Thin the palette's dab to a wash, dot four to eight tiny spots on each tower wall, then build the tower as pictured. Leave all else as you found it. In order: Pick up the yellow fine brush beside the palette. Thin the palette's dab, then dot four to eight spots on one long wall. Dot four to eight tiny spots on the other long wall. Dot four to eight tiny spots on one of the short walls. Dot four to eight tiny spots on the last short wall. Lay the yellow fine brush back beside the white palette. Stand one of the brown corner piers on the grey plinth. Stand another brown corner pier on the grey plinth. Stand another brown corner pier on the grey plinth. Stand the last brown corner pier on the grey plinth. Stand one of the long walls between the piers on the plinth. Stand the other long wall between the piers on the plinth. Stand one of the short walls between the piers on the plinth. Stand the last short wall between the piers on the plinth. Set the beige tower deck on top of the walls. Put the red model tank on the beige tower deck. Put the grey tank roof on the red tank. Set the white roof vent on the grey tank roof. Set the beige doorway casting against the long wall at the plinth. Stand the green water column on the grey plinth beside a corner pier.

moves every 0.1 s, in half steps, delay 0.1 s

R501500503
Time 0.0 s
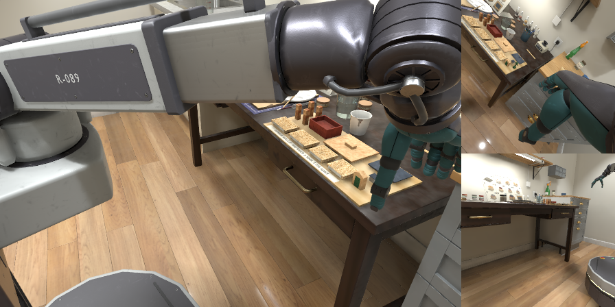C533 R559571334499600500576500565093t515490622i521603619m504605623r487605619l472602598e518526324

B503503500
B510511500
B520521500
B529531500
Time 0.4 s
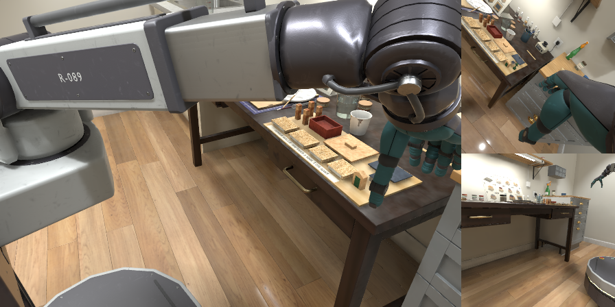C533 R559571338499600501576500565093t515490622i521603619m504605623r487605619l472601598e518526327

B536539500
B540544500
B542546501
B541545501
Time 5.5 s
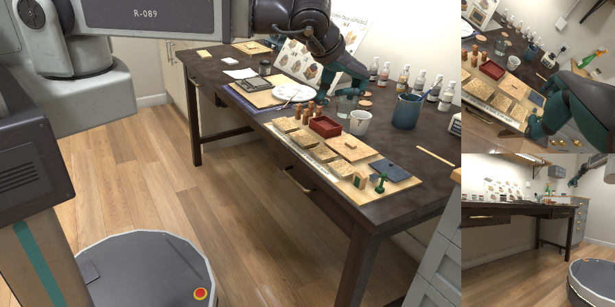C533 R563583424499600505593499538027t516516607i516580608m506536587r491532578l481532571e514532409

R518538627506528500500t501510497i501490498
R513538629506530500500t501511499i501490500
R502538629504530500500t501509499i501495499
R492538629504528500500i501495500
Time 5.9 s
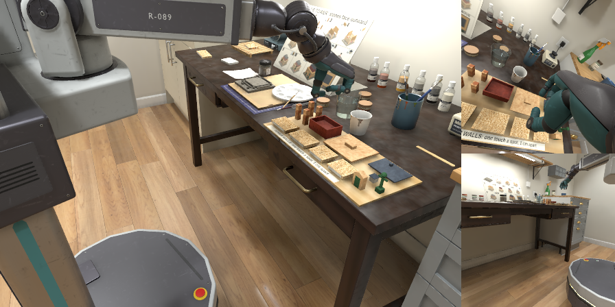C533 R566591451500600508599499517009t517528604i517568605m506536587r491532578l481532571e515539433

R482538627506528500500t500497500i500498499
R477540627506530500500t500501498i501491496m500499497r500499497l501500498
R479540623506530500500t500496500i500498500m500501500r500500499l501500500
R482540625506530500500t500501500m500500501
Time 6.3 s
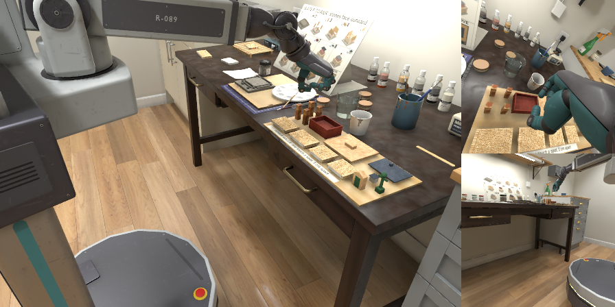C533 R562600477502599511600499496003t518531603i518562603m506536585r491531577l481532570e510546457

R489540625506530500500t500503499i500497499m500500501l501500500
R494542628506532502500t501512496i502488494m500499497r500499497l501500497
R499542627506532502500t500501500i500501500m500501500r500500501l501501500
R501540628506530502500t500498502m500501501r500500501
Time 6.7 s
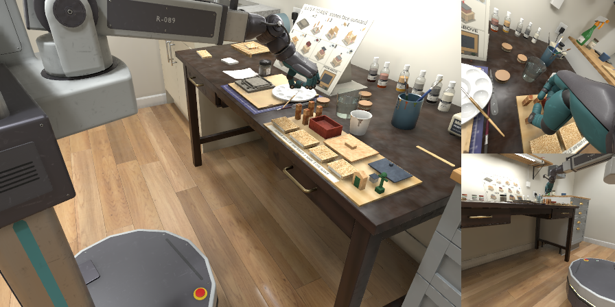C533 R559608504504599513597500474000t518536601i520556601m506535585r491531576l482532569e509553483

R501538617506526502500
R501532602506524500500
R501524576504518500500
R500516552502512501500
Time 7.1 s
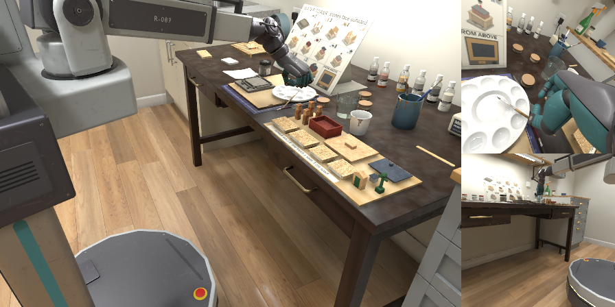C533 R559615528507599516590501456002t518532604i518563604m506537587r491531578l482533570e511560509

R500508526502506501500
R502504510
hold
hold
hold
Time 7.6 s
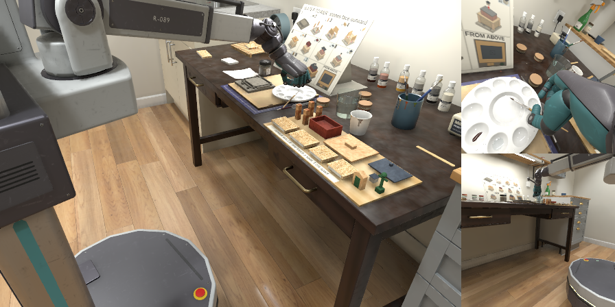C533 R559617533507598516588501453003t518532604i518563604m506537587r491531578l482533570e512562517

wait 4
R502506501
R503514503
R505526509
R504532510499502502500
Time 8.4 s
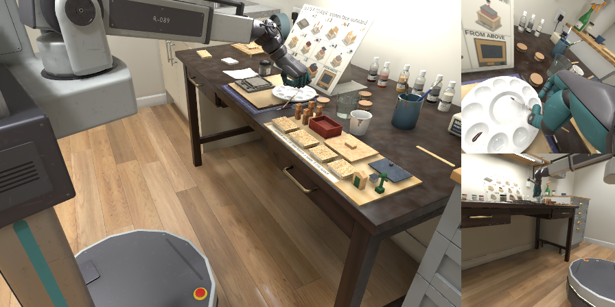C533 R559618533507598516588501453003t518532604i518563604m506537587r491531578l482533570e512563517

R502534510
R501528507
R501520503
R502512501
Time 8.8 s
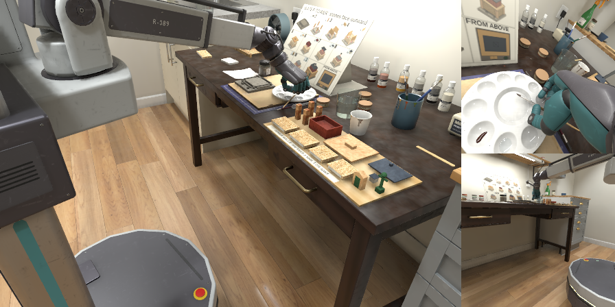C533 R560625535507599516588502452003t518532604i518563604m506537587r491531578l482533570e513569519

hold
hold
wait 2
R503502499
hold
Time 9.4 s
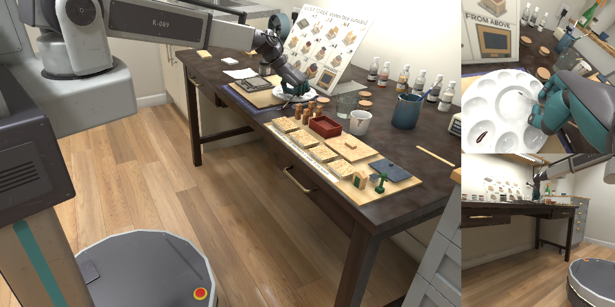C533 R560626535507599516588502452003t518532604i518563604m506537587r491531578l482533570e513570520

R500504500
hold
R502502501
hold
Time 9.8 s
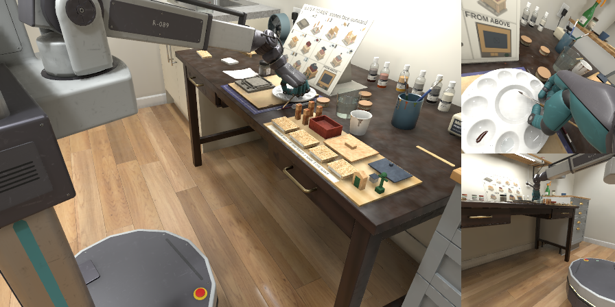C533 R560627535507599516588502452003t518532604i518563604m506537587r491531578l482533570e513571520

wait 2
R500502500
hold
R502502501
R502502501
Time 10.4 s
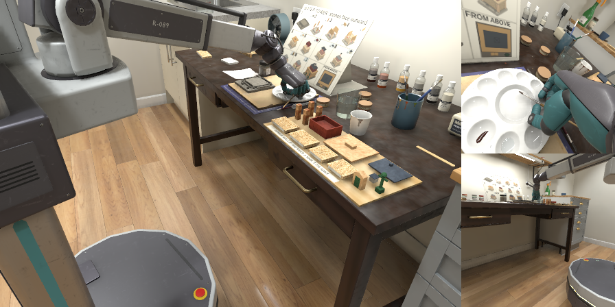C533 R560627535507599516588502452003t518532604i518563604m506537587r491531578l482533570e513571520

R502504501
hold
Ri500500501
hold
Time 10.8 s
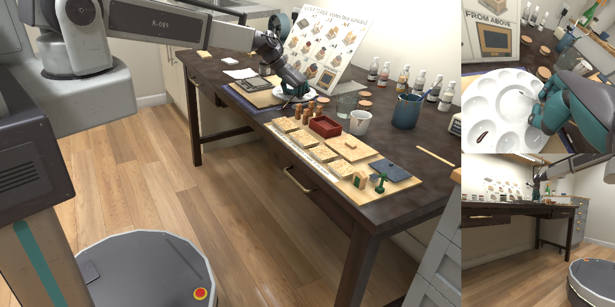C533 R560627535507599516588502452003t518532604i518563604m506537587r491531578l482533570e514571520

hold
Rt500503500i500498500
Rt500505500i500496500
R501502498
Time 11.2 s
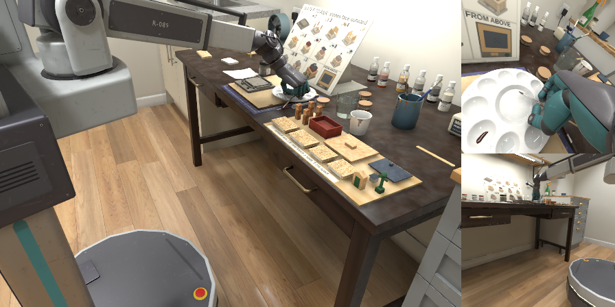C533 R560627535507599516588502452002t518533604i519562604m506537587r491531578l482533570e514571520

R501502498i501496499
Rt500502500i500499500
R502504501i500501500
R502502501t500502500
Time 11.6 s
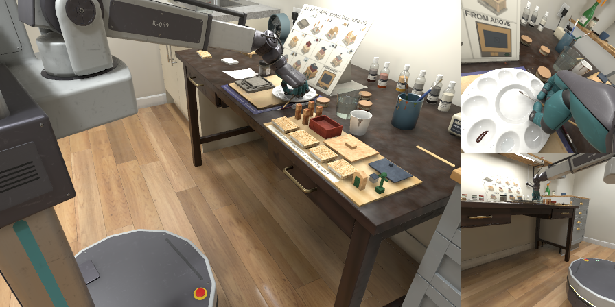C533 R560628535507599516588502452000t518538603i519558604m506537587r491531578l482533570e513571520

Rt500503501
hold
Rt500503500
hold
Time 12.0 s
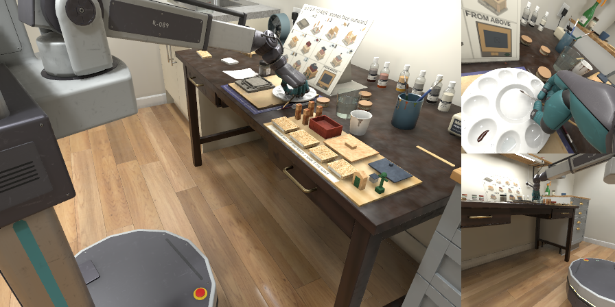C533 R560628535507599516588502452000t518541604i519559604m506537587r491531578l482533570e513571520

R503504499
hold
R502502501
hold
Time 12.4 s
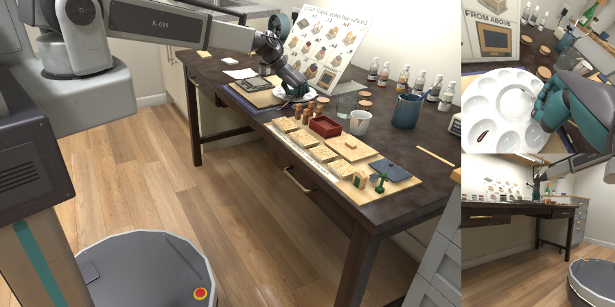C533 R560628535507599516588502452000t518543603i519559603m506537587r491531578l482533570e514571520

Rt500501501
hold
hold
Rt500496500i500499500
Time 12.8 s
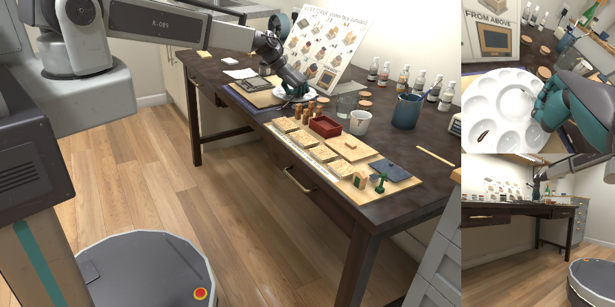C533 R560628535507599516588502452000t518543603i519559604m506537587r491531578l482533570e514571520

Rt500499499i500497499m500499498r500499497l501499499
Rt500500498i500496498m500498496r500499496l501499496
Rt500502499m500498496r500499496l502499496
Rm500498496r500499496l502499496
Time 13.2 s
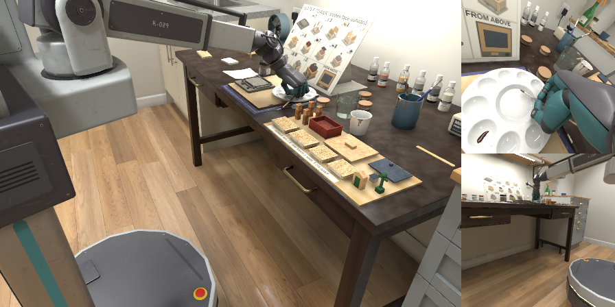C533 R560628535507599516588502452000t518542602i519557603m506536585r491531576l482532569e514571520

R501502498m500498496r500499496l502500496
Rt500502499m500499496r500499496l501499496
Ri500499500m500499496r500499496l501500497
R502504501m500499496r500499496l500500497
